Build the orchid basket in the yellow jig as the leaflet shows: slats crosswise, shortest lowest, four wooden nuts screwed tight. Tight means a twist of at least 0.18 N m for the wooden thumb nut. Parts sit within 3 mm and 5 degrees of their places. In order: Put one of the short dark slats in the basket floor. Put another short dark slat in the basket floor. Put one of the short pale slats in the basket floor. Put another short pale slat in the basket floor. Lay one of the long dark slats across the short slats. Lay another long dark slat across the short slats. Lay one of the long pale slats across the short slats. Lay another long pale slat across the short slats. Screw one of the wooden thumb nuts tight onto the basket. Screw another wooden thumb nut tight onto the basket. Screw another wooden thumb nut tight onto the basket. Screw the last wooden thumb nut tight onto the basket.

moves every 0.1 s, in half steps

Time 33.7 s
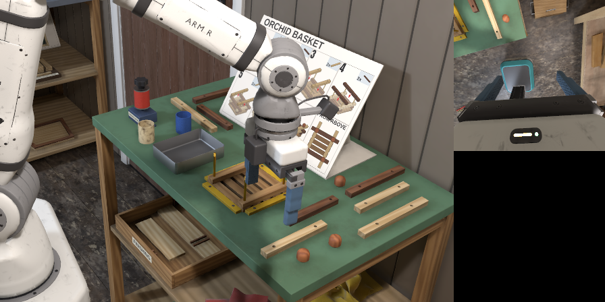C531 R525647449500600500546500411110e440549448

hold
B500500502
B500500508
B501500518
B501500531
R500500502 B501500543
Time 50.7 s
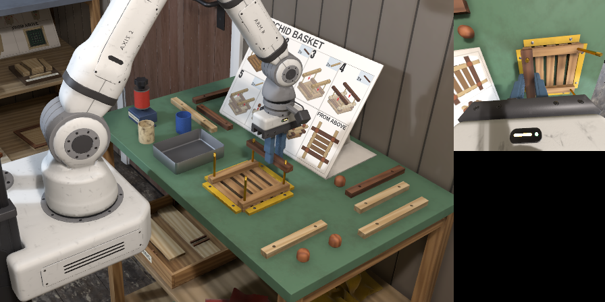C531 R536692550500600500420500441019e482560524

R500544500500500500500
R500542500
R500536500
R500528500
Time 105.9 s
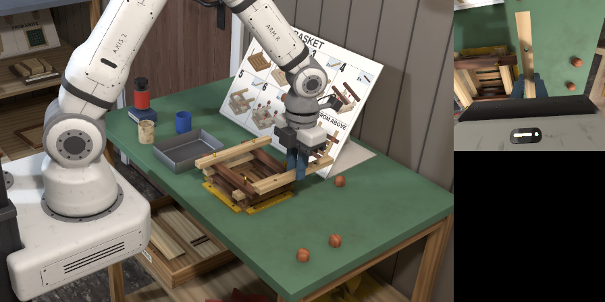C531 R543684526500600500559499420019e482558512

R412490546
R433494538
R456498528
R479500516
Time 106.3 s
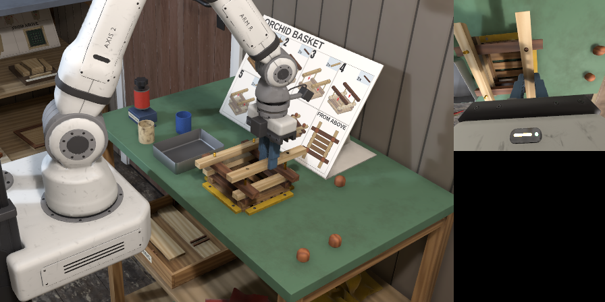C531 R531683533500600500559500420019e473554514

hold
hold
R500498500
hold
R500502502
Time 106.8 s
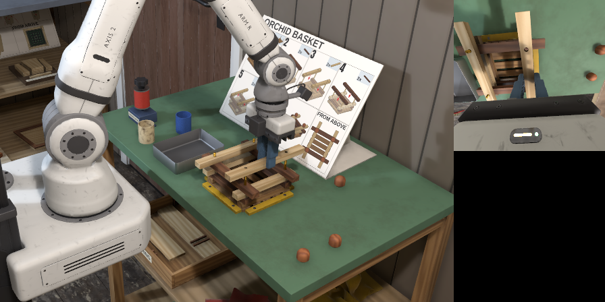C531 R530683533500600500559500420019e472554514

R502506502
R502510502
R502514500
R500522500
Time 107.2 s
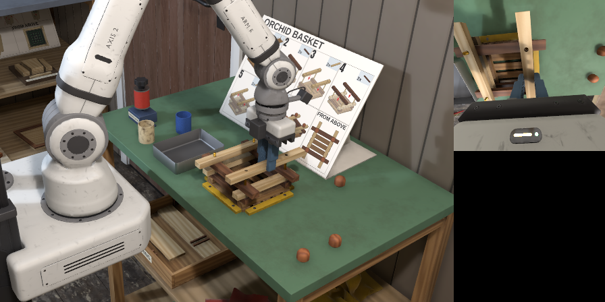C531 R531686534500600500559500420019e474555515

R500528500
R500528500
R500522500
R500512500
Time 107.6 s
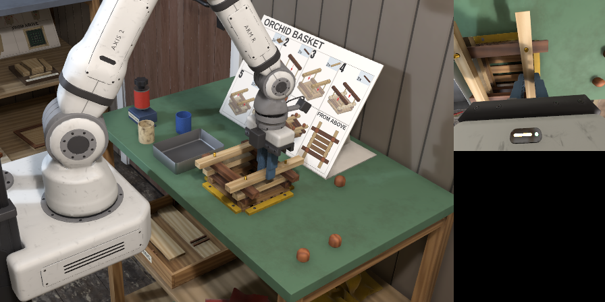C531 R530691534500600500559500420019e478557516

hold
hold
R500500500500502500523
hold
hold
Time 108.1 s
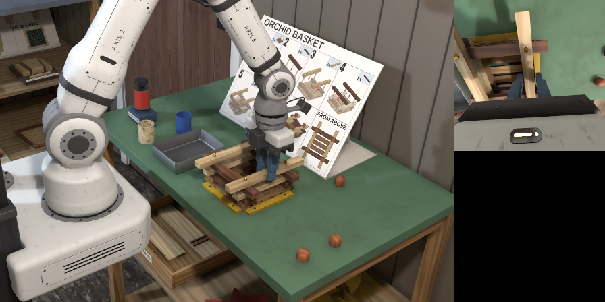C531 R530691534500600500559500419026e479557516

hold
hold
hold
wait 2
R500482500500498500500
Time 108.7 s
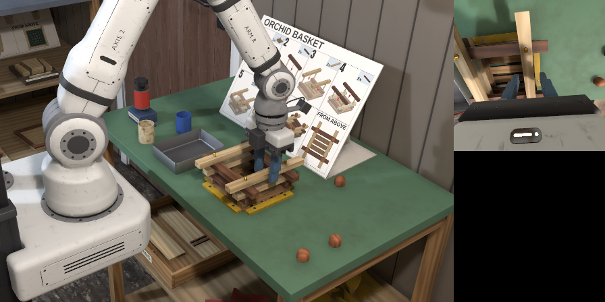C531 R531691534500600500559500419042e479557516

R506466499502494498500
R528460496502482498500
R553468491502466498503
R582478495502444498500
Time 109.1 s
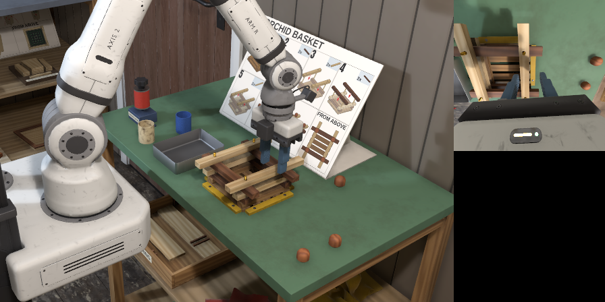C531 R536684533501600501569500427042e476556514

R599486501504428498504
R608496512506420497500
R607506527506418497500
R602516541506416497500
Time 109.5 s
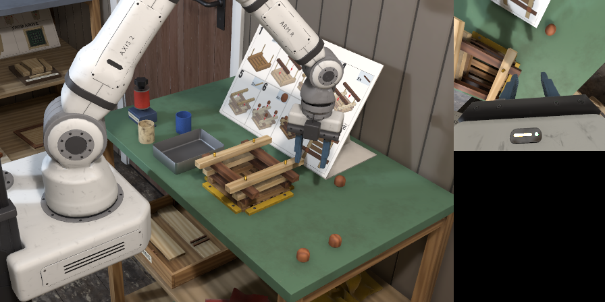C531 R558683536501600505597500474046e489563515

R595526554508418499500
R582538559506428499500
R563548557506440499500
R538548543504460500500
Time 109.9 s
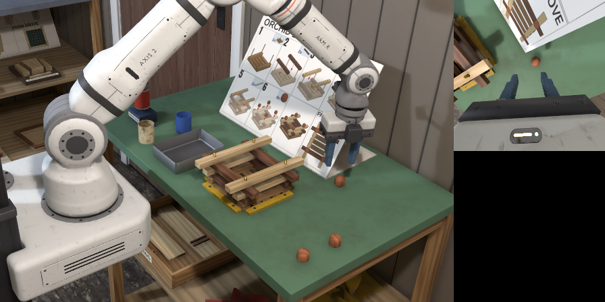C531 R575690547497600509597501526046e504576521

R520542522502478500500
R507524509
hold
R498500500
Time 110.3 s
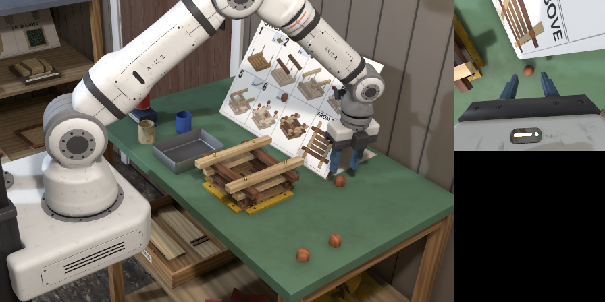C531 R577696550496600509593501535046e508581523

hold
hold
hold
R498520502
R498540502
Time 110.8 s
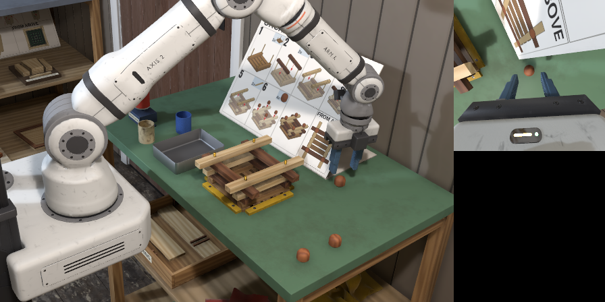C531 R577697550496600509594500535046e509581524

R498550504
R500542504500500498460
R498528502500500498460
R498514502502500500460
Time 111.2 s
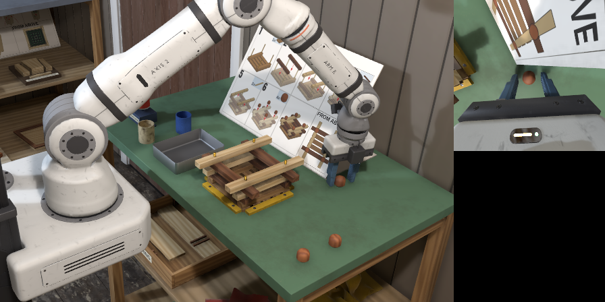C531 R577706551497600509594500535044e512586525

R500506500502500500460
R500502500500500500465
hold
hold
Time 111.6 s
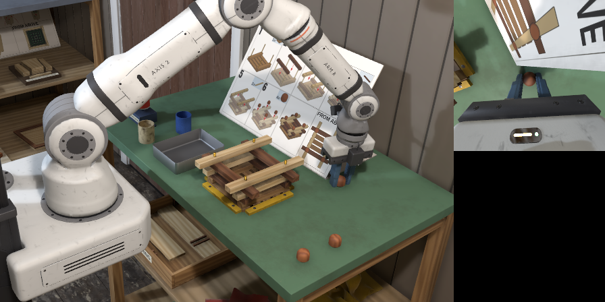C531 R577707551496599509594500535025e512586525

hold
hold
R498480498500498500500
R496458498500494500500
R484434495500484500500
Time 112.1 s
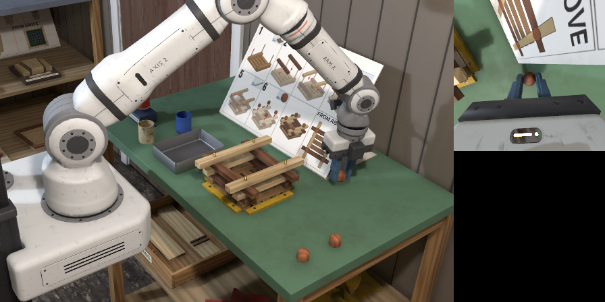C531 R576701551496599509592500538025e510584524

R467422493500470500500
R447420489500450500500
R430426484500434500500
R420444481500426502500
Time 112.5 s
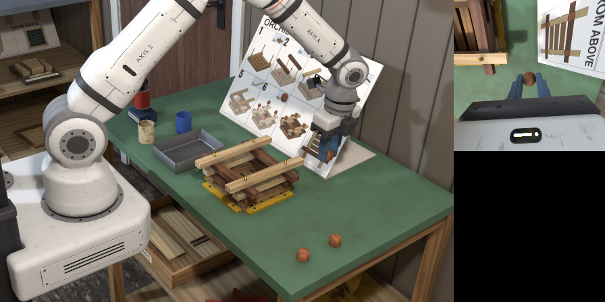C531 R564686548494600507571499570025e499572522

R418460481500424502500
R420474481498422502500
R420482481498422502500
R426492483500428502500
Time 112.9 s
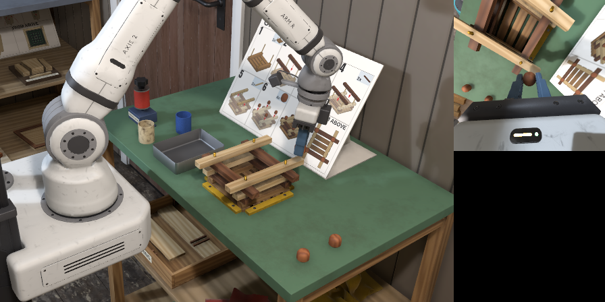C531 R548680544490600502523500597025e487562520

R434500484500436500500
R453506488500452500500
R469510493500470502500
R486508495500486502500
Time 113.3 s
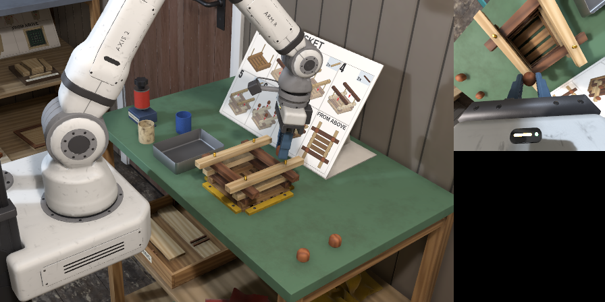C531 R539682542490599499493500600025e482559519

hold
hold
R500500500500500500500
hold
R508502501
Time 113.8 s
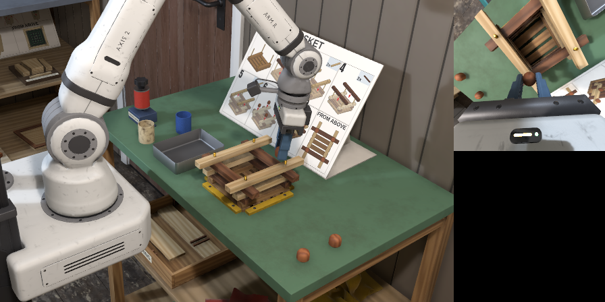C531 R539682542490599499492500600025e481559519

R516504503
R518506502
R514508503
R506510501
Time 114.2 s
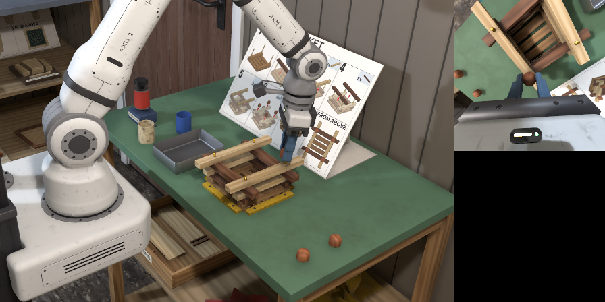C531 R541683542490599499492500600025e484560520

R502514500
R500514500
R500514500
hold
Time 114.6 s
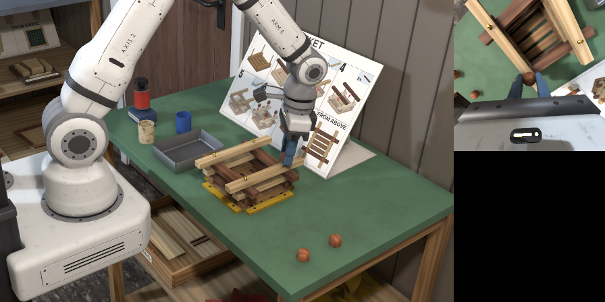C531 R542686542490599499492500600025e486562520

hold
R500502500500500500510
R500502500500500500509
hold
hold
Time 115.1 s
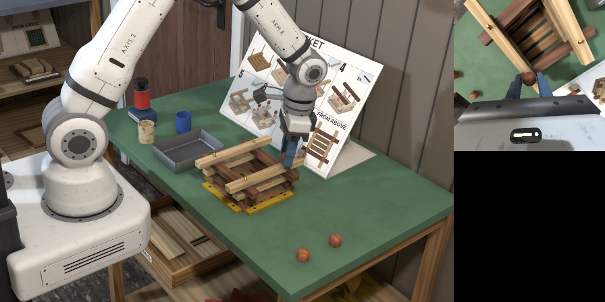C531 R542687542490599499492500600034e486562520

R500500500500498498500
R500500500501494488500
R500498500502490480466
R500496500503492484500
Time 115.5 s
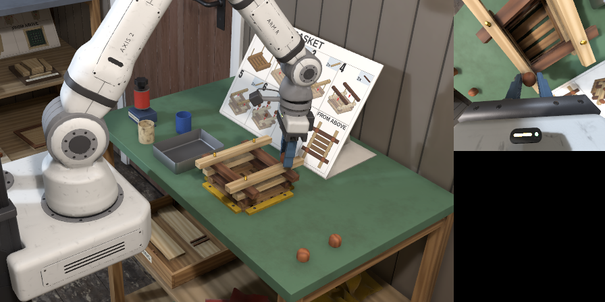C531 R542687542497600500488500599026e484560520

R500498500501496494500
hold
R500498500500508500500
R500500500500550500500
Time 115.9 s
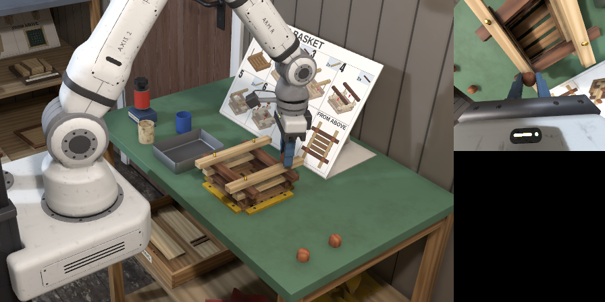C531 R542687542500600500488500599025e483560520

R500502500500594500500
R500502500500620500500
R500502500500624500500
R500502500500624500500
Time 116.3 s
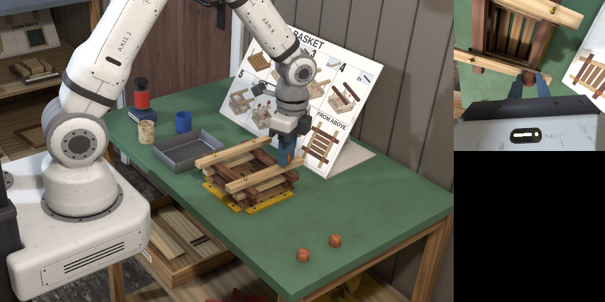C531 R542687542500600500561500580025e483560520

R500502500498624500500
R500502500498626500500
R500502500500626498500
R500502500500626498500
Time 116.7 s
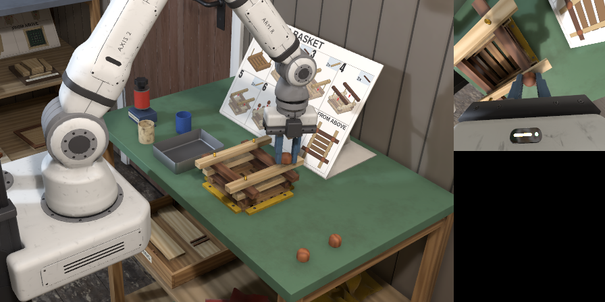C531 R542687542500600500600500502025e483560520

R500502500500624500500
R500502500500624500500
R500502500500624500500
R500502500500626500500
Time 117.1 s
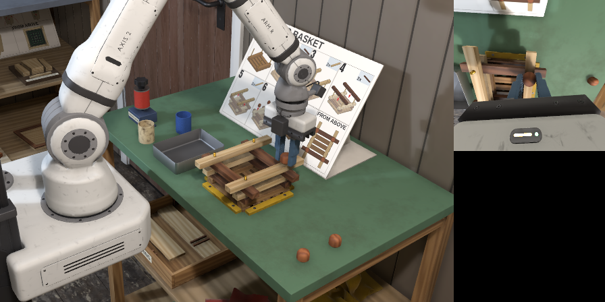C531 R542687542500600500564500423025e483560520

R500502500500626500500
R502502500500624500500
R502502500500624500500
R502502500498626500500
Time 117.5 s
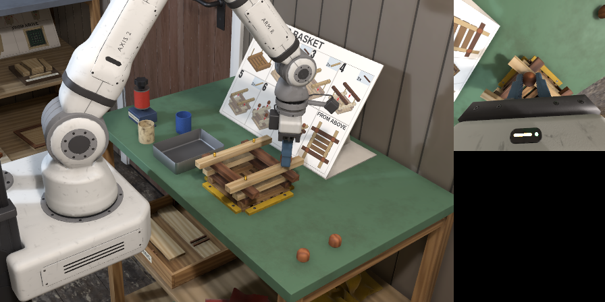C531 R542687542500600500491500400025e483560520

R500502500498626500500
R500502500500624500500
R500502500500624498500
R500502500498624500500
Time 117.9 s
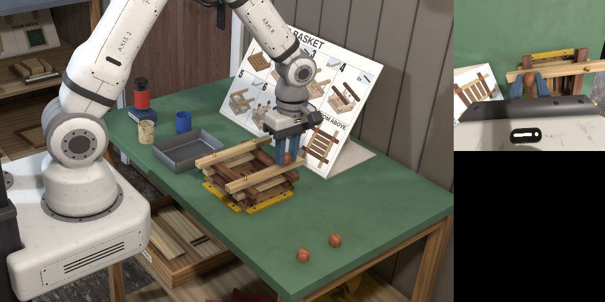C531 R542687542500600500411500455025e483560520

R500502500500626500500
R500502500500626498500
R500502498500624500500
R500502498500624500500
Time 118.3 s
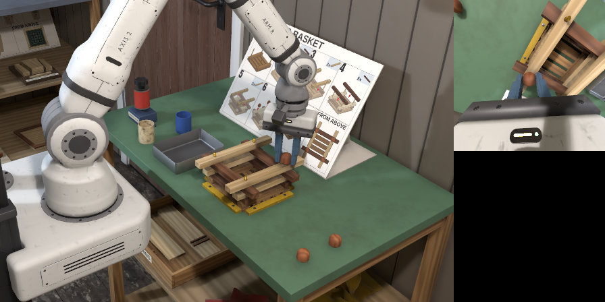C531 R542687542500600500405500532025e483560520

R500502500498616500510
R500502500498576500509
hold
hold
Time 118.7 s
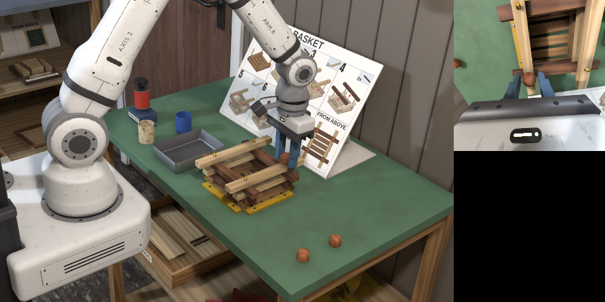C531 R542687542500600500445500584035e483560520

hold
hold
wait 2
R500498500500452500500
R500498500502402500500
